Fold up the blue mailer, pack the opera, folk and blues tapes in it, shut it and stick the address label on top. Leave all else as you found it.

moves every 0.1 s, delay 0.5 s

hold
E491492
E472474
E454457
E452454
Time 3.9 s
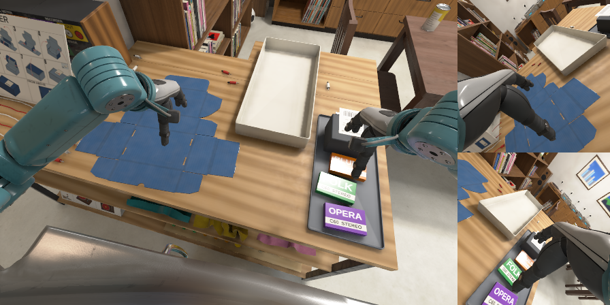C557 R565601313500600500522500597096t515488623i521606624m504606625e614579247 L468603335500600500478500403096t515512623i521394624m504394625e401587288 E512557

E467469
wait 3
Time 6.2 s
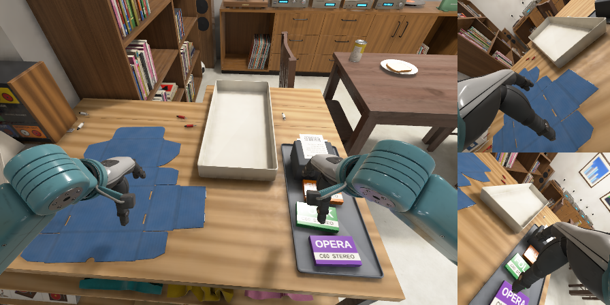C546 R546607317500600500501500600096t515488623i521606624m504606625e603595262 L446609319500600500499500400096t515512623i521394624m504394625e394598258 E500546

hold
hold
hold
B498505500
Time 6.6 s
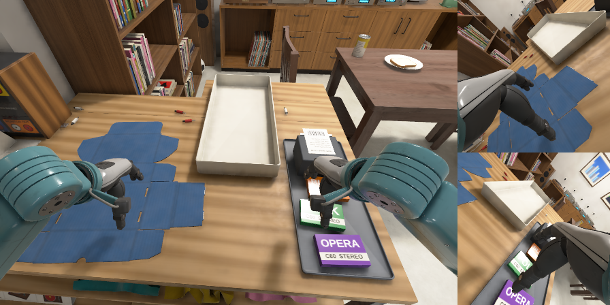C546 R546604314500600500501500600096t515488623i521606624m504606625e600595261 L446606316500600500499500400096t515512623i521394624m504394625e396598257 E500546

B495514499
B492524498
B488533497
B485541496
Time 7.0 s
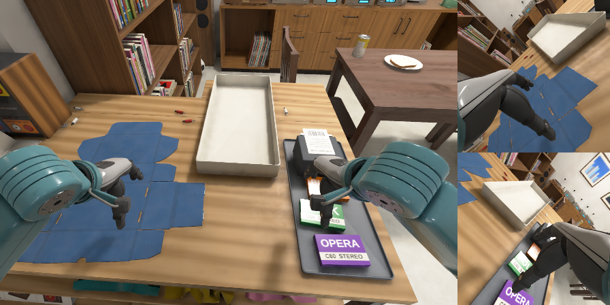C546 R546605315500600500501500600096t515488623i521606624m504606625e600596261 L446607316500600500499500400096t515512623i521394624m504394625e396598257 E500546

B483548496
B481554495
B480558495
B479560495
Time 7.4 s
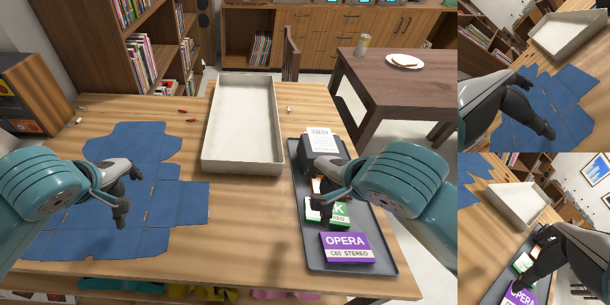C546 R546605315500600500501500600096t515488623i521606624m504606625e600595261 L446607316500600500499500400096t515512623i521394624m504394625e395598257 E500546

B479561495
B479561494
B479559495
B480556495
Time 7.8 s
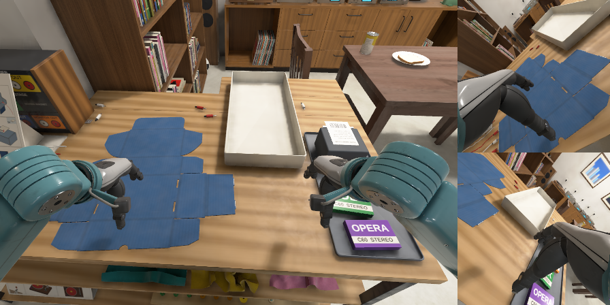C546 R546605315500600500501500600096t515488623i521606624m504606625e600595261 L446607316500600500499500400096t515512623i521394624m504394625e396598257 E500546

B482550496
B485544496
B488536497
B490528497
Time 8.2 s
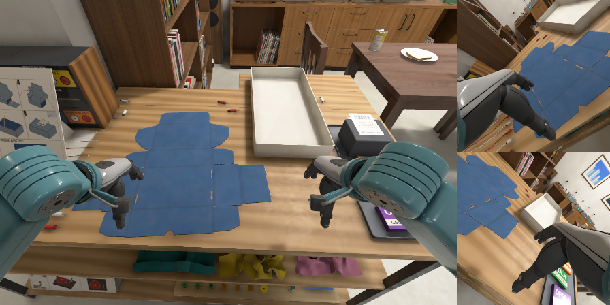C546 R546605315500600500501500600096t515488623i521606624m504606625e597595259 L447607316500600500499500400096t515512623i521394624m504394625e393598256 E500546

B493519498
B497509499
hold
hold
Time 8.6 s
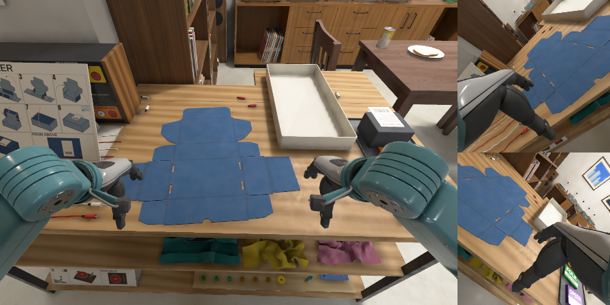C546 R546605315500600500501500600096t515488623i521606624m504606625e601596261 L447607316500600500499500400096t515512623i521394624m504394625e396598257 E500546

hold
hold
hold
hold
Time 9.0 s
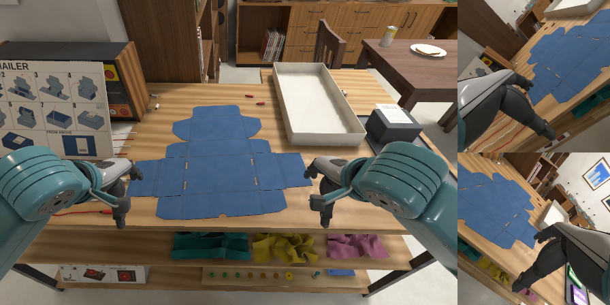C546 R546605315500600500501500600096t515488623i521606624m504606625e601596261 L447607316500600500499500400096t515512623i521394624m504394625e396598257 E500546

R496504524505495501500t500503501i500497501m500497500 L500503522505503499500t500497501i500503501m500503500
R492507547510491503500t500508501i500492501m500491500 L499506543511507498500t500492501i500508501m500509500
R492509557513489503500t500512501i500489501m500488500 L498508552513508498500t500488501i500511501m500512500
R492509557513489504500t500511500i500488500m500488500 L498508552513508498500t500488500i500512500m500512500
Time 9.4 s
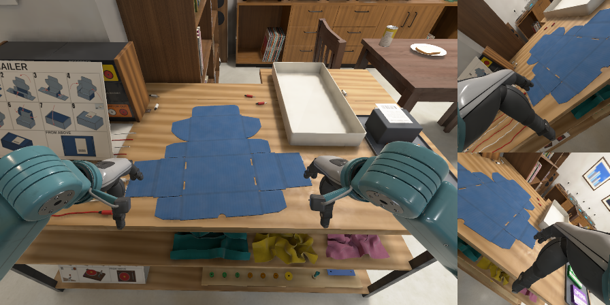C546 R546605315500600500501500600096t515488623i521606624m504606625e600596261 L446607316500600500499500400096t515512623i521394624m504394625e396598257 E500546

R491509557513489504500t500511500i500489500m500488500 L499507552514508497500t500489500i500511500m500512500
R491509557514489504500t500501500i500499500m500499500 L499507553514508497500t500499500i500501500m500501500
R491509557514489503500t500510500i500494500m500496500 L499508553514508497500t500490500i500506500m500504500
R492509557514489503500t500503500i500498500 L499508552514508498500t500497500i500502500
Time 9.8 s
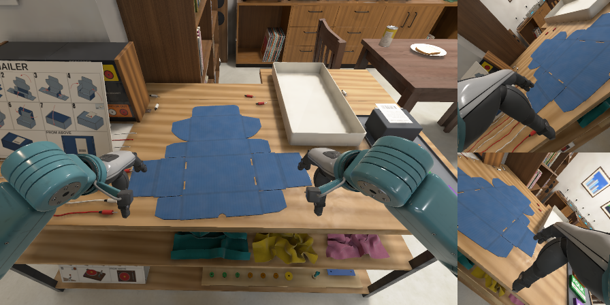C546 R544607328497600509493491599092t515493624i521600626m504601625e600595262 L447608328502600509492510401092t515507624i521400626m504399625e395598257 E500546

R492509557514489504500t500504500i500496500m500495500 L499508552514508498500t500495500i500504500m500505500
R492510556513489504500t500501500m500499500 L499508552514508497500t500498500m500501500
R492510551512490503500t500514500i500491500m500496500 L499510546512506497500t500486499i500509500m500504500
R492511544510491503500t500501500i500499500m500498500 L499512539510505498500t500499500i500501500m500502500
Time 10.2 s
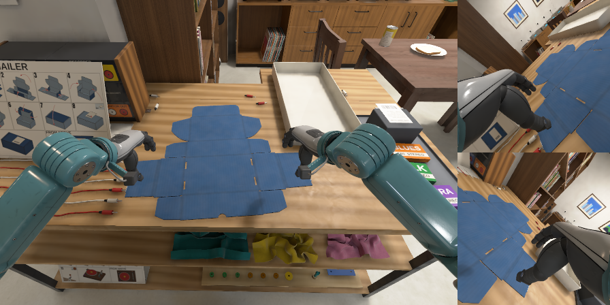C546 R540611353490596526478472593072t515503624i521590626m504591625e596595267 L447611352508596527482528406072t515497624i521410626m504410625e398597261 E500546

R495515535508493503500t500506500i500496500m500496500 L499516530508504499500t500495500i500504500m500504500
R499523523505497501500t500494500i500503500m500499500 L499523519t500506500i500497500m500501500
R501529514503500500500t500496500 L499527510502501499500
R501520507 L499518505
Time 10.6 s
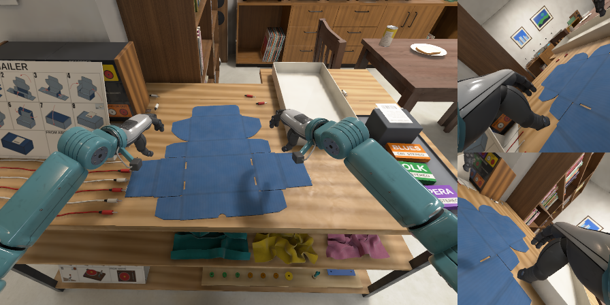C546 R536614378480589541465455582063t515508624i521586626m504587625e589590277 L447615374516589544473546416062t515491624i521414626m504413625e403595270 E500546

R501507503 L499506502
Lt500501500
hold
R500501500 L500501500
